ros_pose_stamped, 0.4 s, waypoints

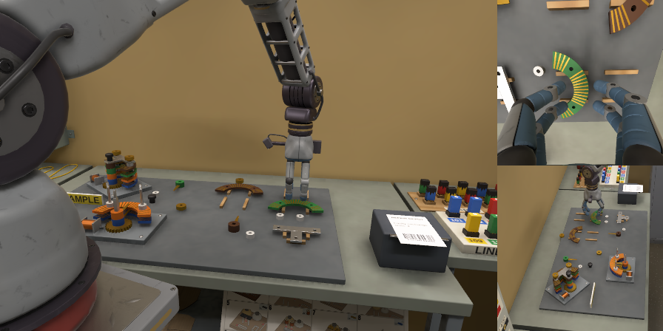R 881 -105 58, -1 1 -100, 97 25 0, 41, tips 18 -29 147, 18 29 147, -18 28 147, -18 -28 147. Base. Camera 84 -312 388, 87 38 -31, 40 -92 1
pose: {position: {x: 0.8812, y: -0.1048, z: 0.0577}, orientation: {x: -0.613, y: -0.790, z: -0.001, w: 0.005}}
gripper: {position: 0.0412}
thumb: {thumb_x: 0.0183, thumb_y: -0.0286, thumb_z: 0.1468}
index: {index_x: 0.0184, index_y: 0.0285, index_z: 0.1469}
middle: {middle_x: -0.0184, middle_y: 0.0283, middle_z: 0.1468}
ring: {ring_x: -0.0184, ring_y: -0.0283, ring_z: 0.1469}
base: {forward: 0.0000, left: 0.0000, turn_left: 0.000}

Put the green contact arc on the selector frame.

pose: {position: {x: 0.8809, y: -0.1045, z: 0.0375}, orientation: {x: -0.613, y: -0.790, z: -0.001, w: 0.004}}
gripper: {position: 0.0403}
thumb: {thumb_x: 0.0183, thumb_y: -0.0277, thumb_z: 0.1468}
index: {index_x: 0.0184, index_y: 0.0276, index_z: 0.1469}
middle: {middle_x: -0.0184, middle_y: 0.0273, middle_z: 0.1467}
ring: {ring_x: -0.0184, ring_y: -0.0274, ring_z: 0.1468}
